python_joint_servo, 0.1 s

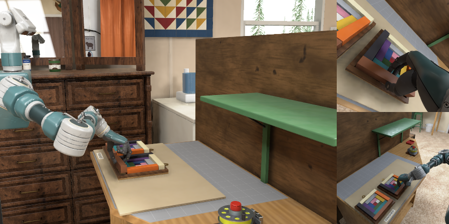R joints 59 55 -81 135 27 -85 78, 440 -119 58, 4 -5 -100, 100 1 4, 22, tips 15 27 125, 24 64 126, 7 64 126, -10 42 59, -21 40 54. Torso joints 658. Base. Camera 198 -1480 517, 31 93 -19, 95 -32 -1
arm.servo_j([1.038, 0.959, -1.413, 2.356, 0.471, -1.489, 1.368])
arm.gripper.move(0.022)
arm.move_thumb(0.015, 0.027, 0.125)
arm.move_index(0.024, 0.064, 0.126)
arm.move_middle(0.007, 0.064, 0.126)
arm.move_ring(-0.010, 0.042, 0.059)
arm.move_little(-0.021, 0.040, 0.054)
torso.move(0.658)
base.move(0.000, 0.000, 0.000)

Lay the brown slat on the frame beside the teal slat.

arm.servo_j([1.018, 0.972, -1.414, 2.351, 0.454, -1.450, 1.379])
arm.gripper.move(0.007)
arm.move_thumb(0.015, 0.031, 0.124)
arm.move_index(0.024, 0.062, 0.125)
arm.move_middle(0.007, 0.063, 0.125)
arm.move_ring(-0.010, 0.041, 0.061)
arm.move_little(-0.021, 0.040, 0.056)
